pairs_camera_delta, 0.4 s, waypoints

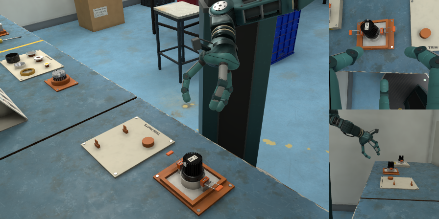R 104 -18 772, -27 96 5, -18 -10 98, 83, tips 0 -50 153, 43 25 152, -43 25 152. Base. Camera 555, -5 -84 -54

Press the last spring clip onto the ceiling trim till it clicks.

done
